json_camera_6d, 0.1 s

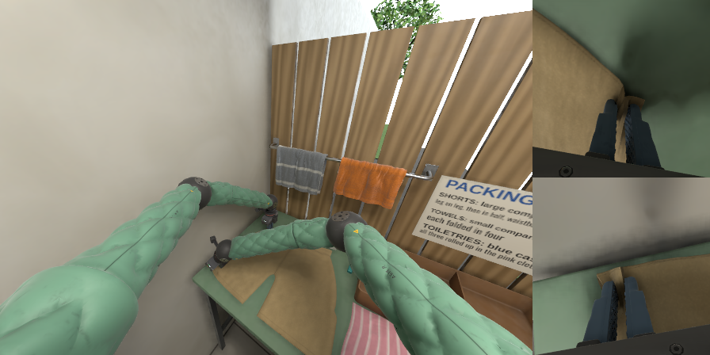R -269 436 901, -47 59 66, 57 -37 73, 10. L 23 325 1120, 0 89 46, 57 -38 73, 10. Base. Camera 819, 0 -89 -46
{"right": {"position": [-0.269, 0.436, 0.901], "rotation": [-0.678, -0.718, 0.159, 0.568, -0.374, 0.734], "gripper": 0.010}, "left": {"position": [0.023, 0.325, 1.120], "rotation": [-0.824, -0.263, 0.502, 0.567, -0.379, 0.732], "gripper": 0.010}, "base": [0.000, 0.000, 0.000]}

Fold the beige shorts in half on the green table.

{"right": {"position": [-0.269, 0.438, 0.903], "rotation": [-0.679, -0.717, 0.160, 0.568, -0.375, 0.732], "gripper": 0.005}, "left": {"position": [0.022, 0.329, 1.120], "rotation": [-0.824, -0.262, 0.503, 0.567, -0.373, 0.734], "gripper": 0.006}, "base": [0.000, 0.000, 0.000]}
